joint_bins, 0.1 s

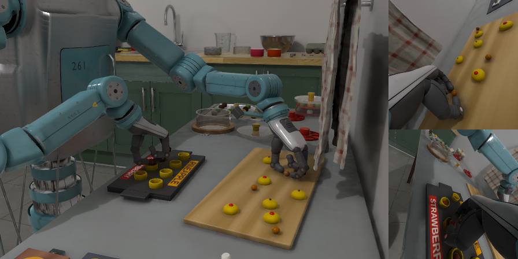R joints 27 30 -56 132 20 -77 18, 343 -35 22, 0 0 -100, 64 77 0, 5, tips 18 31 106, 19 57 107, 6 43 71. L joints 62 3 -45 52 38 -56 -4, 660 33 10, 0 0 -100, -82 57 0, 11, tips 17 -28 107, 18 -65 108, 6 -43 74. Torso joints 233. Base. Camera 724 -769 346, -33 90 -27, 94 35 -1

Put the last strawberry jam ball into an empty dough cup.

129 128 128 128 129 127 128 29 128 125 128 127 132 128 128 128 128 128 128 128 127 128 129 128 20 128 127 128 129 129 128 128 128 128 128 128 128 128
